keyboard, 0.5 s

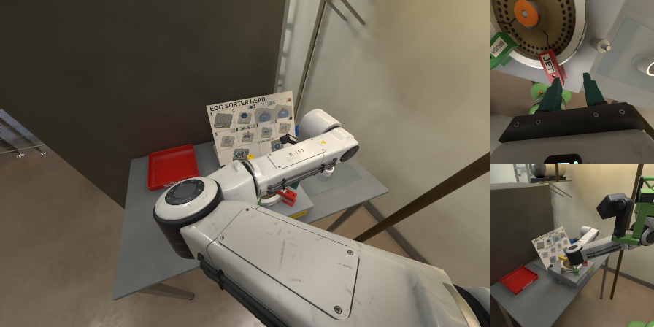R 183 470 338, 1 100 1, 64 -1 77, 42. Base. Camera 1444, 0 75 66, 100 0 0

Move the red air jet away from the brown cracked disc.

> a27 f35 s20 q4
